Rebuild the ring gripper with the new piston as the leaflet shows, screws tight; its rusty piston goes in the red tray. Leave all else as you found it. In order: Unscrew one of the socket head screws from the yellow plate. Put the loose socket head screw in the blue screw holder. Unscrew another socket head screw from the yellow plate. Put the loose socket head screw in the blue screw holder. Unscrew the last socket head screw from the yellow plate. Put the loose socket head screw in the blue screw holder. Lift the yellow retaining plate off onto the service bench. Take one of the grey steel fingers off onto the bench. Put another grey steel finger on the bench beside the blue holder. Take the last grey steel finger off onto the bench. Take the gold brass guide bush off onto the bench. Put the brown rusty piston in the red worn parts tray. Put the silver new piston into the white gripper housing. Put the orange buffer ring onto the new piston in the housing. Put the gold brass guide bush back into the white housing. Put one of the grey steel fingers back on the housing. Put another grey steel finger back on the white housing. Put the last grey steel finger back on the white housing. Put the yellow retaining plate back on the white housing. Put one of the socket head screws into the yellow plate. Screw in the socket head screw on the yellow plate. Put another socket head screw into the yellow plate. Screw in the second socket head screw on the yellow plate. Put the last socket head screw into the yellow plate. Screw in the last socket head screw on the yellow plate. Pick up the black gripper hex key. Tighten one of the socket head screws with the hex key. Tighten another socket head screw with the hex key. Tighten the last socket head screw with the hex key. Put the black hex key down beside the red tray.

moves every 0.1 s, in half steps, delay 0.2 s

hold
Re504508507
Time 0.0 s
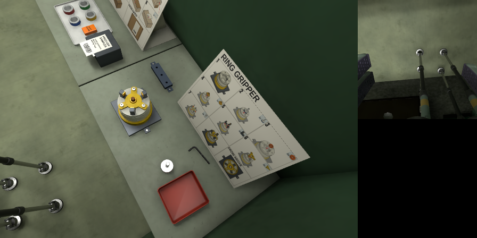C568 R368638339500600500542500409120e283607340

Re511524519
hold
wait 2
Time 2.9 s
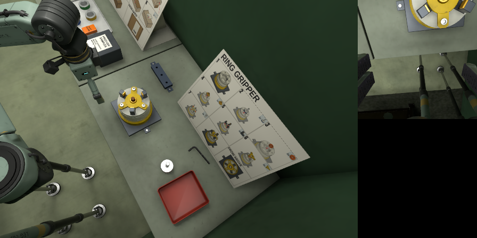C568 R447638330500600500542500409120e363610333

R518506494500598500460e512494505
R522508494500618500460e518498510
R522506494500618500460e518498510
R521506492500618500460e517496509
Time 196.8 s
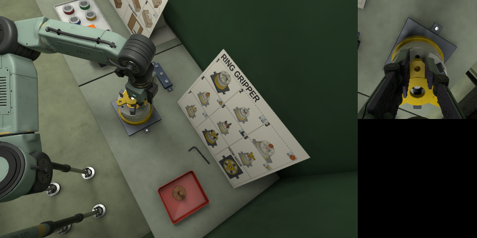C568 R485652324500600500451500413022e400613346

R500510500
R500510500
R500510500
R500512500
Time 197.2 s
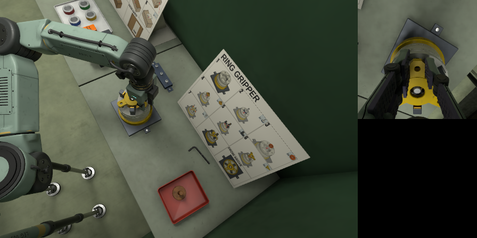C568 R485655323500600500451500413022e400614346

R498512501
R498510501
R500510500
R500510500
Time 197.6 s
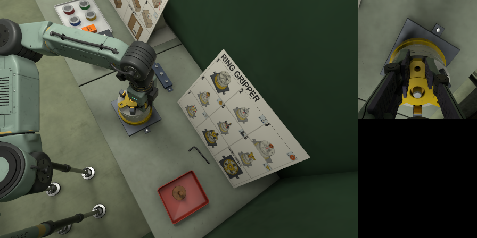C568 R485658324500600500451500413022e399616347

R500510500e500498500
R500508500e499496498
R500506500
hold
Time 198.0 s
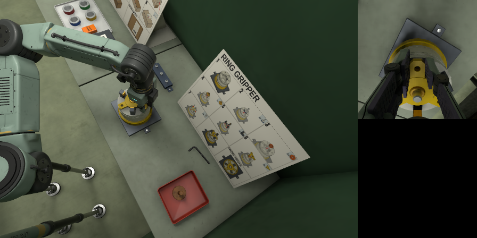C568 R485660324500600500451500413022e399616347

R500500500
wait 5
R500500500500500500510
R500500500500500500507
hold
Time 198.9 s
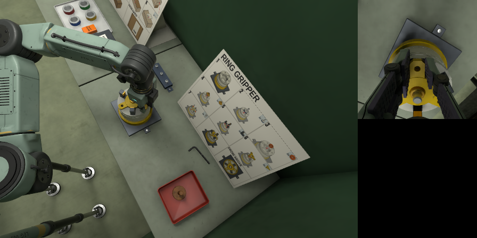C568 R485660324500600500451500413022e399616347

hold
R500492500
R500470500
R501450502
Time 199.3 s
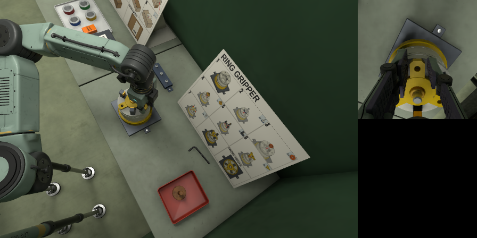C568 R485660324500600500451500413029e399616347

R505444509500498500500
R510454522500494500500e511474491
R522478545498488501500e516484495
R532500567500482500500e522498501
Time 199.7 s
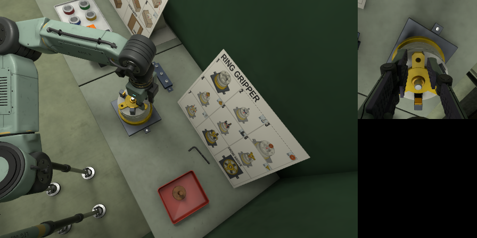C568 R486650325501600500452500412029e401611345

R542516587500478500500e531508505
R547520600500476500500e540510504
R549522603502474499500e547512505
R549524599502474499500e549514504
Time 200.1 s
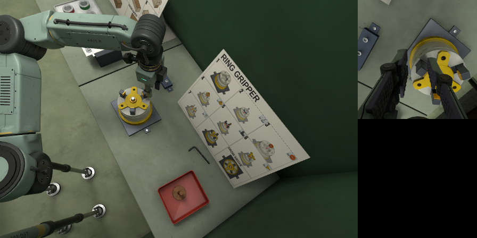C568 R493650340500600499465499406029e407612346

R542536587502476499500e544518504
R533550569503480498500e534524506
R521566543e518534510
R511580523502496499500e504538511
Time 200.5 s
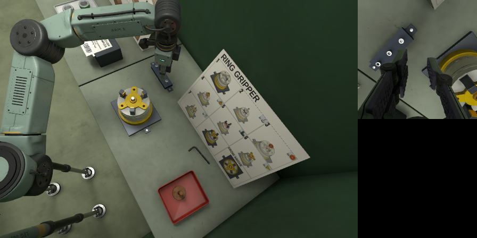C568 R503656360500600499483499402029e417616347

R505584509e494536510
R502578503
R500558500502500499500
R500536500
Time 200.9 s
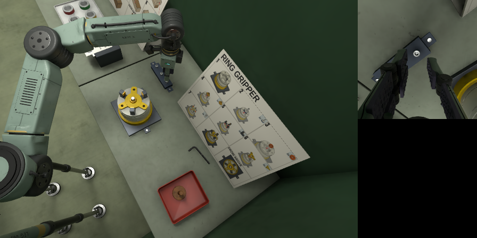C568 R505673365500600499486499401029e417624349

R500516500
hold
hold
R500500500500500500471
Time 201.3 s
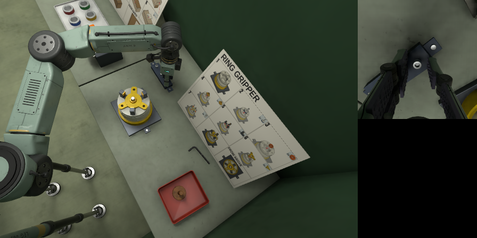C568 R505679365500600500486500401029e416627350

hold
R499500498
hold
hold
hold
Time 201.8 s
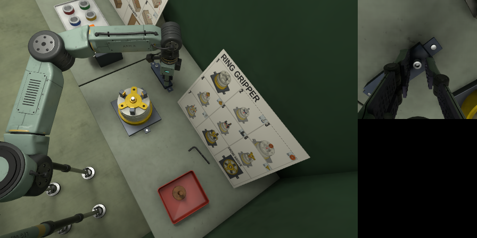C568 R505680365500600500486500401015e416627350

hold
hold
hold
hold
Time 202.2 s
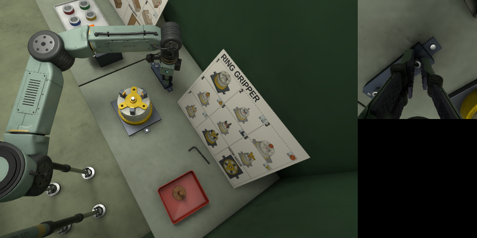C568 R505679365500600500486500401009e416627350

hold
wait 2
R498482501
R498456501
R492434495500496500500e498464492
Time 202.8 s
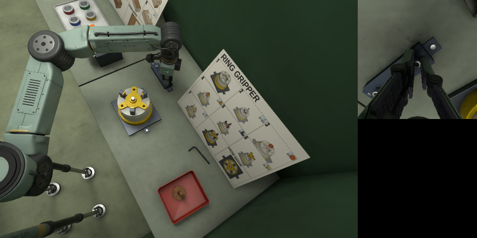C568 R505679365500600500486500401009e416626350

R486430488500490500500e488460491
R475438482500458500500e478458490
R470450476500416500500e471458489
R462460471498394501500e461460488
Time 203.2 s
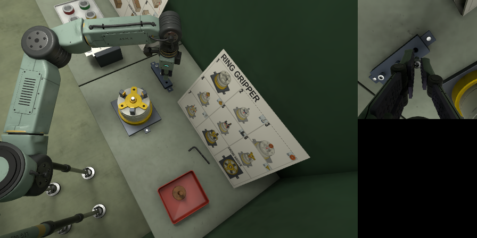C568 R503666363501600500493500400009e414618348

R456466465498388501500e453454483
R451470464498388501500
R450472462498388501500e449478488
R450472462497388499500e451490492
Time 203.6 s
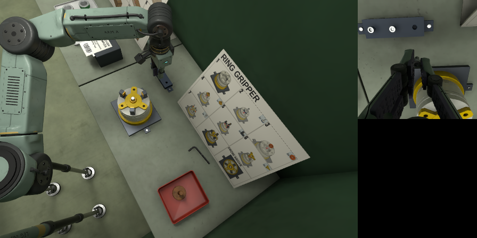C568 R494657356500600501565500424009e404609345

R450472462498386501500e452490489
R450470462498388501500e457494490
R453472463498388501500e458506495
R456480468498394501500e462504495
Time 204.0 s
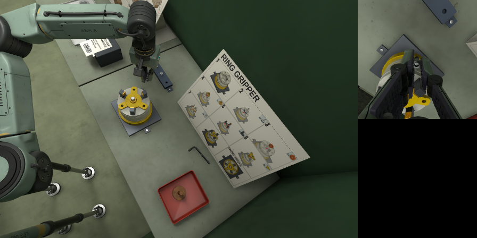C568 R483651348500600501600500497009e393606342

R463494473498408501500e468510498
R475510482498440501500e480522505
R488528491
R496526498500496500500
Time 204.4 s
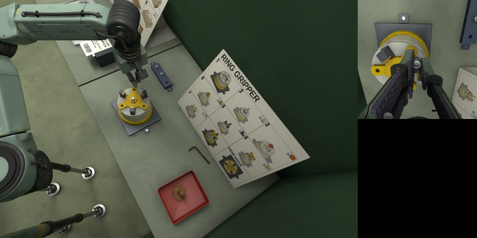C568 R474648342500600501577500564009e386609342

R499512498500500500500
hold
hold
hold
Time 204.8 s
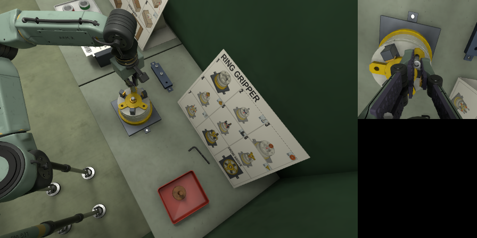C568 R473652341500600500573500568009e385611343

R500502500
R502504499
R502508499
R500510500
R500512500
R500512500
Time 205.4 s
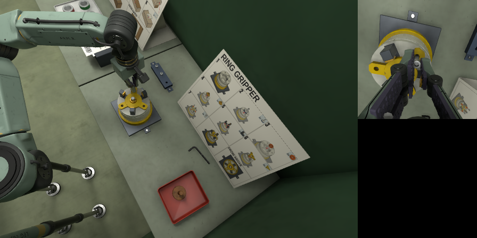C568 R474653341500600500573500568009e385612343

R500512500
R500510500
R500510500
R500508500
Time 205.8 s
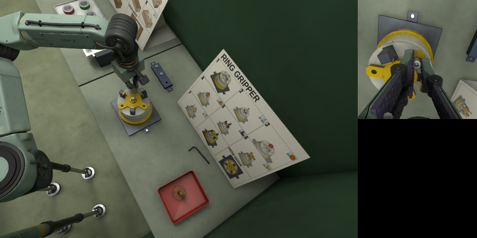C568 R474656341500600500573500568009e385613343

hold
R500500500
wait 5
R500500500500548500500
R500500500500596500500e507530512
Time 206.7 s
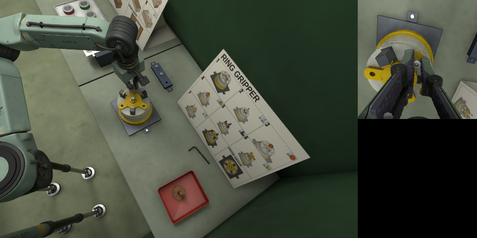C568 R474657341500600500573500568009e385613344

R500500500500616500500e500512504
R500500500500616500500e501504502
R500500500500618500500e497498499
R498500501500616500500e496494498
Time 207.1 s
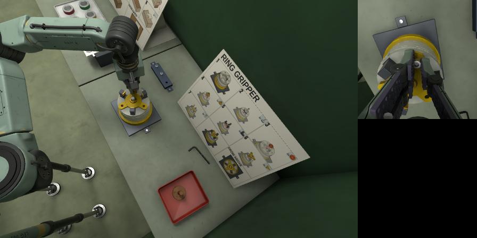C568 R474657341500600500600500507009e386617345

R498500501500620500500e500500500
R498500501500616500500e500500500
R499500503500616500500e498504501
R499500503500616500500e498492497
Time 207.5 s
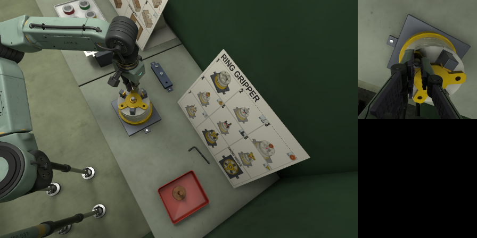C568 R474657341500600500570500428009e386617345

R499500503502616499500e500502500
R499500503502616499500e497500499
R501500502500620500500e502508503
R501500502500618500500e500498500
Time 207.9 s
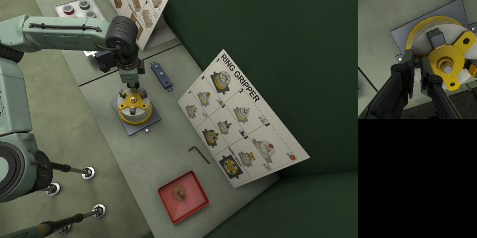C568 R473657341500600500479500402009e386617345

R501500502502618499500e500500500
R501500502502616499500e498492497
R501500502500618500500e501504502
R501500502500618500500e500500500
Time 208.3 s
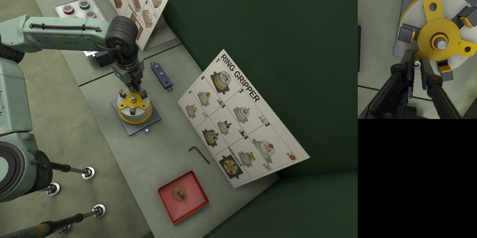C568 R473657341500600500417500444009e386617345

R503500501499616498500e501506502
R503500501499616498500e499496498
R503500501502616499500e499494498
R502500499502616499500e500498500
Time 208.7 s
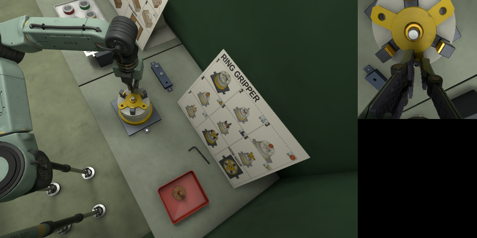C568 R473657341500600500404500528009e386617345

R502500499499616498500e504518507
R502500499499608498500
R502500499500572500500e508526509
hold
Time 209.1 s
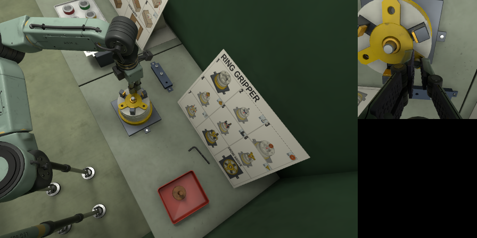C568 R473657341500600500459500591009e387621346

hold
hold
R502500499500500500510
hold
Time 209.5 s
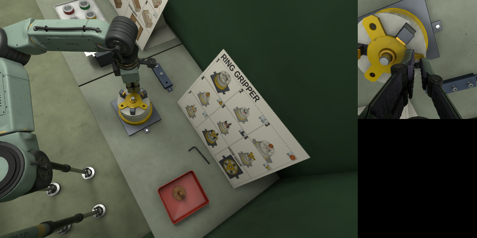C568 R473657341500600500478500598009e387621347

hold
hold
hold
hold
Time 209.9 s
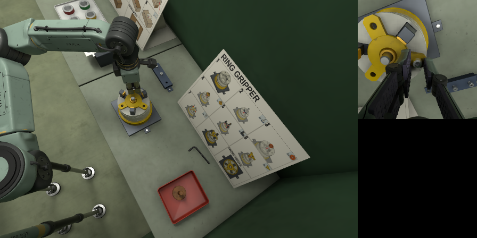C568 R474657341500600500479500598019e387621347

R500500500500474500500
R500500500500428500500e489474490
R497500499500396500500e485458483
R498500501500386500500e487456482
R500500500499384498500e491454480
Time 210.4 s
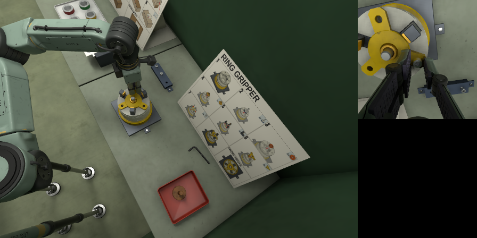C568 R474657341500600500447500585019e386616345

R500500500500384500500
R500498500500384500500e495482491
R500500500500384500500e499496498
R500500500500386500500e497500499
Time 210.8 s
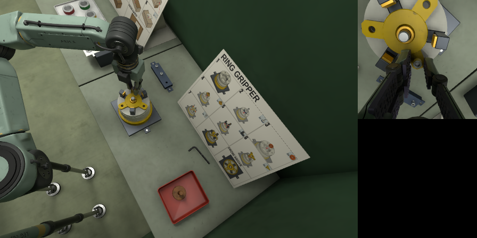C568 R473657341500600500401500515019e384609341

R500500500500386500500e501504502
R500500500500384500500
R500500500500384500500e499504503
R500500500500386500500
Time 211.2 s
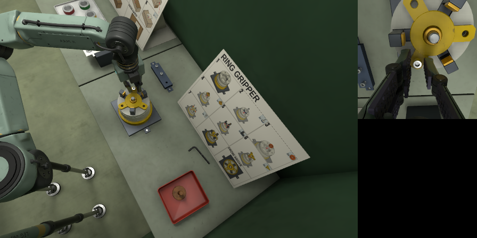C568 R473657341500600500424500435019e384608341

R500500500499386498500e500502500
R500500500500384500500e498496497
R500500500500382500500e500502500
R500500500500386500500e501504502
